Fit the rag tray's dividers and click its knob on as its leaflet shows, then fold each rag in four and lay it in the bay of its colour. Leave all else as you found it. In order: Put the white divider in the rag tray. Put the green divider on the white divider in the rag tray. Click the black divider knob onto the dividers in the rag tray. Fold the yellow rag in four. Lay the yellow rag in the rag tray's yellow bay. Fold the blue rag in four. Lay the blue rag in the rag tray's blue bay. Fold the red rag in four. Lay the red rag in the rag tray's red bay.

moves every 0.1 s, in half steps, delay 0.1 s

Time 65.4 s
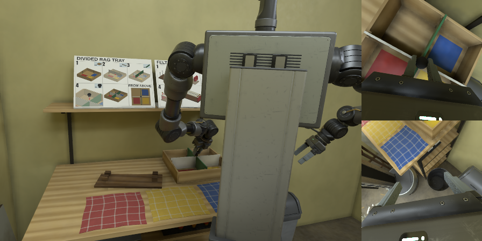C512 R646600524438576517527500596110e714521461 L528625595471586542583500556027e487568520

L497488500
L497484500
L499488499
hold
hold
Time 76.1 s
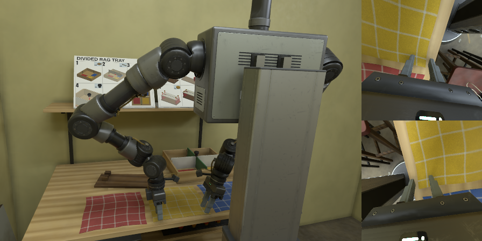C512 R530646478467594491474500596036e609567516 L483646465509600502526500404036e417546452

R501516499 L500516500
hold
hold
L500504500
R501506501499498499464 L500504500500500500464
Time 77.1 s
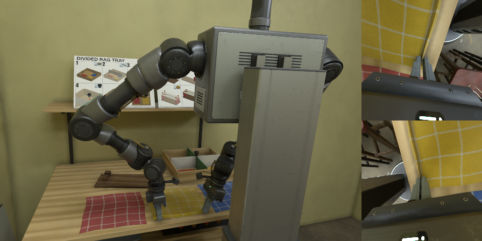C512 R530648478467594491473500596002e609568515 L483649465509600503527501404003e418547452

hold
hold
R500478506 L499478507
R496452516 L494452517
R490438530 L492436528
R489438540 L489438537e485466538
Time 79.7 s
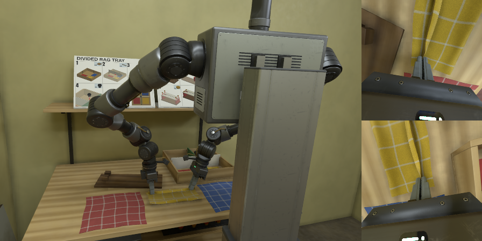C512 R518646524467594491473500596002e597555528 L470647511509600503527500404002e423542477

hold
R500500500
hold
hold
R497500508 L497500508
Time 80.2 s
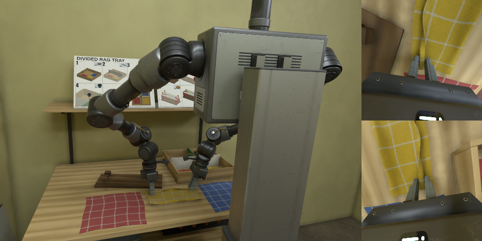C512 R517646524467594491473500596016e597555528 L470647511509600503527500404016e423542477

R494500523 L494500523
R492500534 L492498534
R490500535 L489500537
R492486531 L493476533
R494462523 L500432525
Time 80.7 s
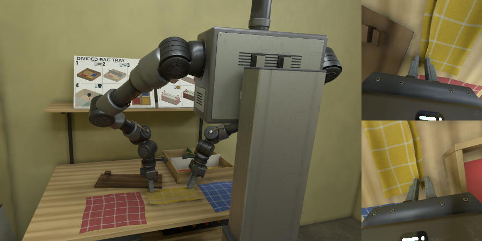C512 R516647530467594491473500596016e593553528 L468647517509600503527501404016e424542480

R500444514 L510416518500508500500
R507440510 L523440508500522503500
R521448504 L535472501500534506500
R538460499e548486525 L545488500501538507500e526498540
R551474491e558492521 L548494497501540507500
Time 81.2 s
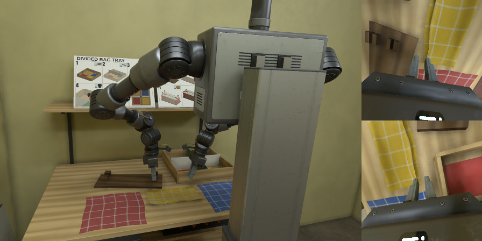C512 R517634533467594491473500596016e598548534 L472633521508600502513501401016e423536486

R558482487e564498515 L549494496501540507500
R559486486e564502510 L549494496501538507500
R558486487e562500508 L549494496500538506500
R559488486e564498507 L548496497500540506500
R558488487 L547496498501538507500
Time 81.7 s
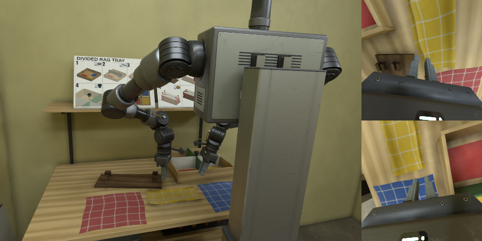C512 R531629531467594491473500596016e614547538 L485631520503600502477502403016e432538496

R559486486 L548496497501538507500
R559486486 L549494496501540507500
R559486486 L549494496501540507500e550500541
R559486486 L549494496500538506500e552486549
R559488486 L548494497500538506500e555480552
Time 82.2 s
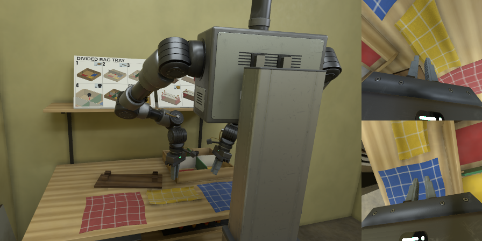C512 R549624527467594491473500596016e633545539 L499630519497600503441501419016e447538508

R559488486 L549494498503538506500e561476552
R559486486 L548494497501538507500e564484544
R558486487 L548494497501538507500e567482544
R558488484 L548496497500540506500e569480541
R559486486 L549494498500540506500
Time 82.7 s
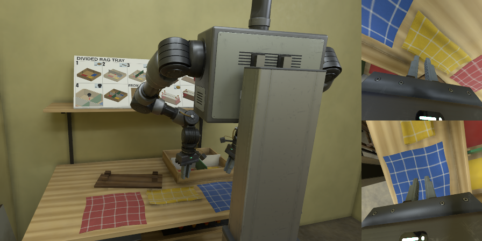C512 R564621523467594491473500596016e649543537 L512628518493600506417498445016e464533521

R558486487 L549494498501538507500
R558486487 L548494497501538507500e567494521
R545488489 L537496497501530504500e552488518
R523494494 L518498499501514501500e527490510
L506498500500504500500
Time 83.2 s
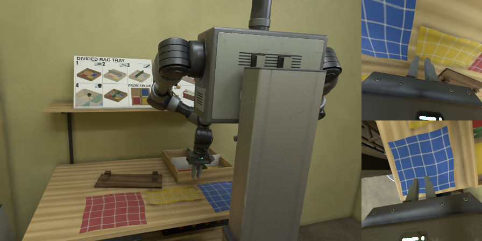C512 R578618520467594491473500596016e660540533 L523627518490599510404493472016e477531525

L497500500
hold
hold
L499532501500500500524
L496564504500498500500
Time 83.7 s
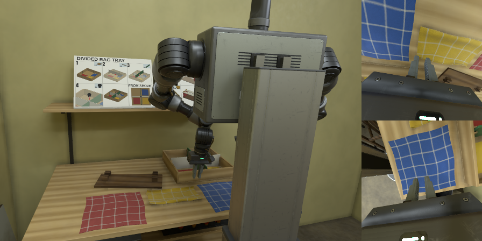C512 R578618520467594491473500596016e661539533 L523628518491599510404493474016e478532525

L492576506
L492568506501498499500
L496552501
L500536500
L503526500
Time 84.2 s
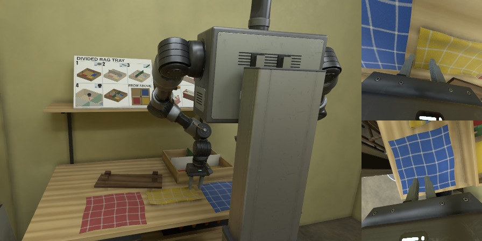C512 R578618520467594491473500596016e661539533 L522644519490599510404493472040e478540520

L500524500
L500516500
hold
hold
hold
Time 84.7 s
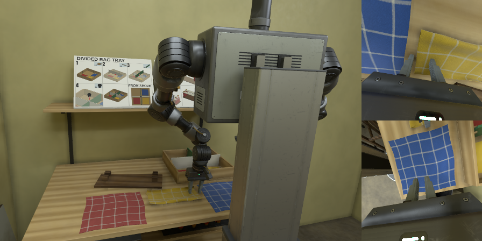C512 R578618520467594491473500596016e661539533 L522648519491599510404494472040e478543518

R500500500 L490502496500500500460
L482504493
L475504492
L473504493
L484504496
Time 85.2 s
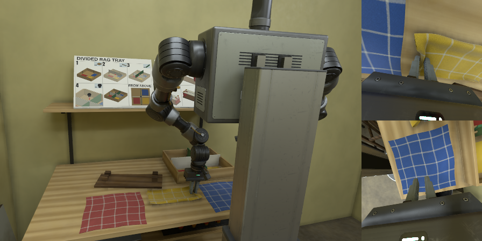C512 R578618520467594491473500596016e661540533 L519648518491599510404494472006e475543518

hold
hold
L487476496
L476450493e473466516
L462438490
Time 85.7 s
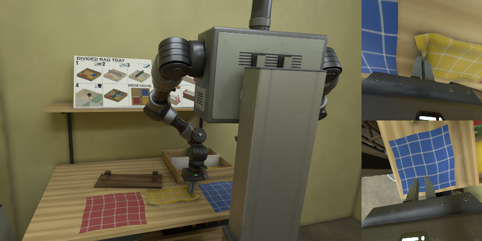C512 R578618520467594491473500596016e661540533 L517647517491599510404494473004e473542518

L450440485
L436446482
L425454479
L414472476
L412494475
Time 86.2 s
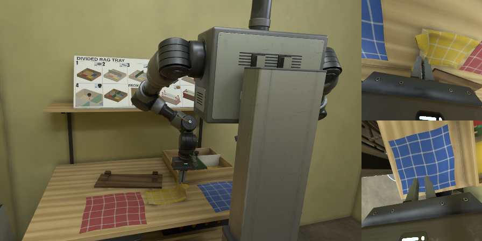C512 R578618520467594491473500596016e661540533 L503632513491599510404494472004e457531519

L414514476
L419528476e415510432
L431540479e431518431
L443546483e450518442
L452550486
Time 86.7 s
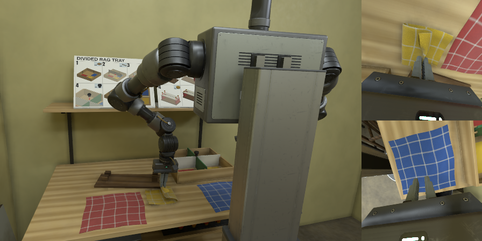C512 R578618520467594491473500596016e661540533 L481636507490599510404494472004e436531505

L460548489
L476530493
hold
L497500500
hold
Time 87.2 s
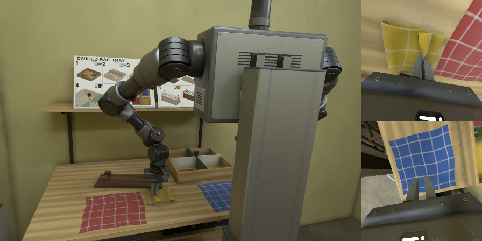C512 R578618520467594491473500596016e661539533 L473645505491599510404494472004e430534497

hold
hold
L501500501500500500512
hold
hold
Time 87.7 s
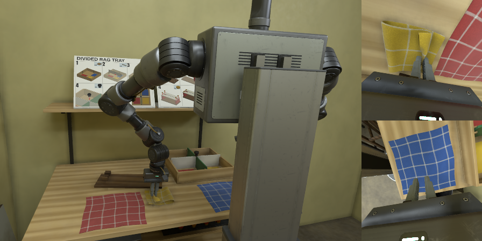C512 R578618520467594491473500596016e661539533 L473645505491599510404494472014e430534497

hold
hold
L499500499
L497500497
L484500493e484500482
L472500492e470500465
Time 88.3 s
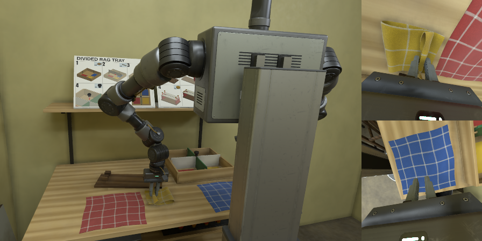C512 R578618520467594491473500596016e661539533 L471645505491599510404494473016e429534495

L463500489e467496462
L462492487
L469456492
L486422497
L528426508497500500500
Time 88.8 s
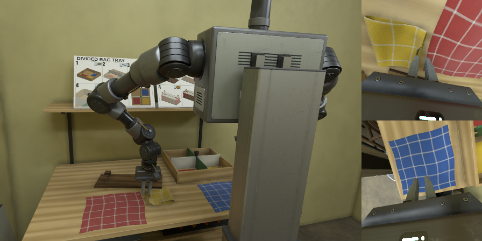C512 R578618520467594491473500596016e661539533 L464637502491599510404494473016e420527489

L568450517494500500500
L596470522493500499500e574508588
L603480527e591512590
L603486527494500500500
L596488522494500500500
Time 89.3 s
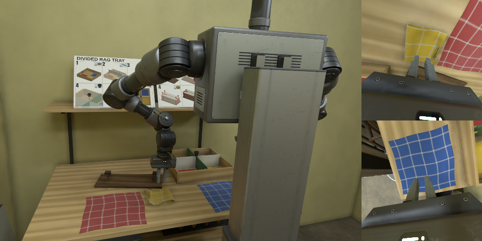C512 R578618520467594491473500596016e661539533 L486628508492599506404494473016e438528508

L561492513
L521496504
hold
L499500499499500499500
hold
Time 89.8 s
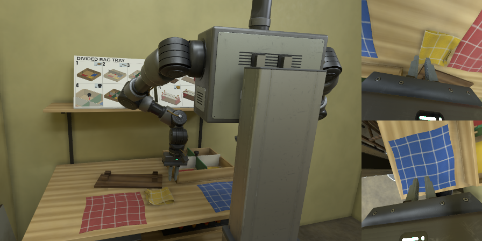C512 R578618520467594491473500596016e661539533 L494627510492600504404494473016e445529513

hold
L497532500500498500522
L492564500500494500500
L490578499500494500500
L492570500501494499500
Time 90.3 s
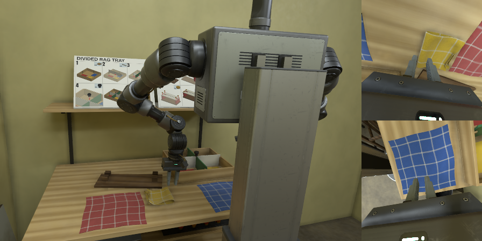C512 R578618520467594491473500596016e661539533 L493636510492600503405493470032e445533510

L494552500
L497534500e508516494
L500526500
L501524501
L501516499
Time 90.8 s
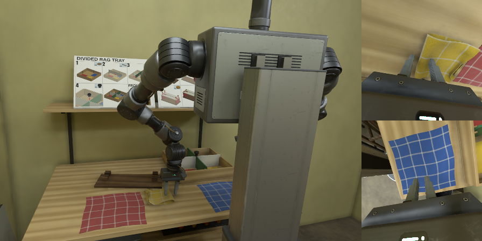C512 R578618520467594491473500596016e661540533 L492648510492600504405494468038e447541506

L500506500
hold
hold
L492504497500500500462
L483504494
L476504490
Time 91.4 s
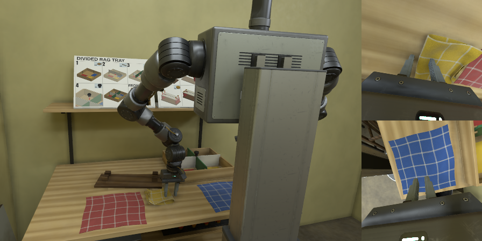C512 R578618520467594491473500596016e661540533 L492648510492600504405494468038e447541506

L479506493
L484506496500500500500
hold
hold
hold
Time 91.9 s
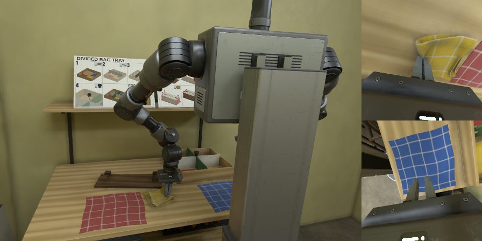C512 R578618520467594491473500596016e661540533 L488648509492600504405494469003e444540505

L492474497
L487440496
L486420497
L487418496
L484408493e476440516
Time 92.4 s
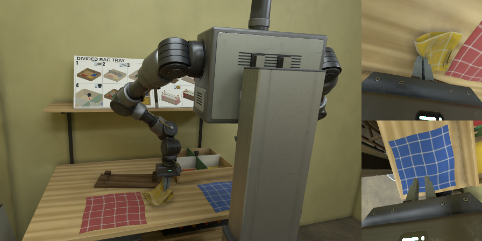C512 R578618520467594491473500596016e661540533 L486638508492600504405494469003e439534505

L477398492e472426517
L473394490
L472392492
L479392493e486408520
L487396496e497398528
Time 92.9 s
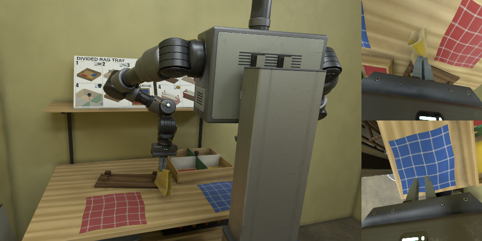C512 R578618520467594491473500596016e661539533 L481612506493600504405494469003e431516508

L494432497e506432520
Le506474508
L499498499
hold
hold
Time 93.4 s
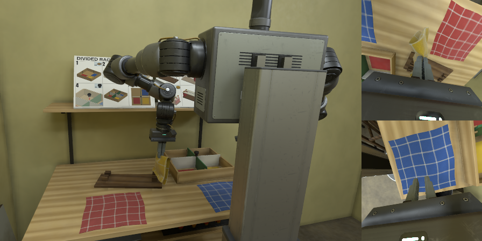C512 R578618520467594491473500596016e661540533 L479598505492600504405494469003e431502512

B500500497
B500500485
B500500467
L504498501 B500500451
R506500500 L506498503 B500500441
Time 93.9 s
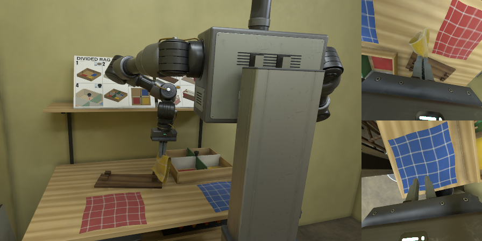C512 R583617519467594493479500598016e669540524 L483598510493600504403494475003e438502522

B500500438
B500500442
R499500499500502500500 L499500499 B500500454
B500500472
R494500500500500500500
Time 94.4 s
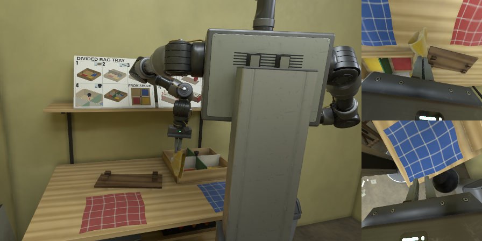C512 R599618513466594499498500600016e682539505 L500598523493600506400494493003e454502541

L496502499
L496500499
hold
hold
hold
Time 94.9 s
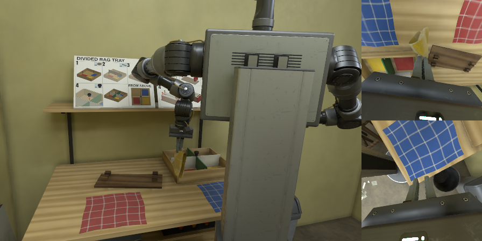C512 R600618512466594500500500600016e683540503 L500598524494600506400494495003e456502543

hold
hold
hold
hold
L523502506504486496500
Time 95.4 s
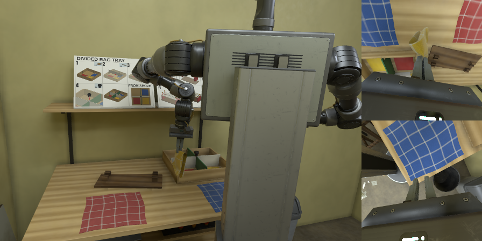C512 R600618512466594500499500600016e683540503 L500598524494600506400494495003e456502543

L544506513507470493500
L552508515508464491500
L555508515510464490500
L554508514510464490500
L552508515510464490500
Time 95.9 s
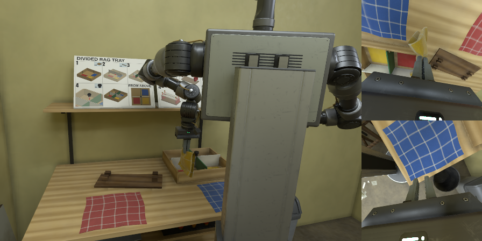C512 R600618512466594500499500600016e683540503 L510599527497599511404501471003e464505546

L552508515510464490500
L552508515508462491500
L552508515508464491500e564500515
L551508517510464490500e572486515
L551506517510464490500e575490510
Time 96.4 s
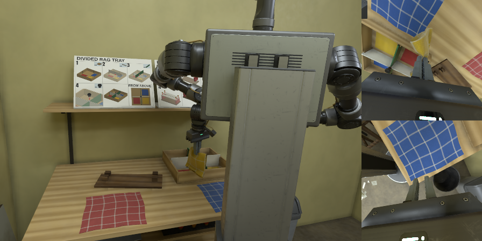C512 R600618512466594500499500600016e683540503 L524602531501598518420512441003e479508550

L550506515508464491500e568502506
L551506514508464491500
L550508515510462490500
L550508515510462490500e576494500
L550508515510464490500e582486497
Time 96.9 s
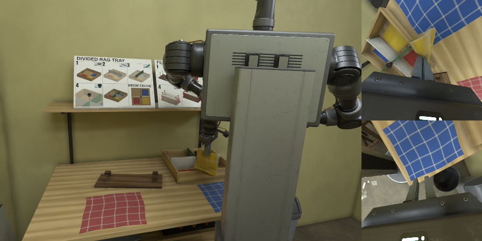C512 R600618512466594500499500600016e683540503 L539604536501596528448525418003e501507552

L550506515510464493500
L551506514508464491500
L550506515510464490500e571496489
L547508515510464490500e574492486
L550506515510462490500e568500483
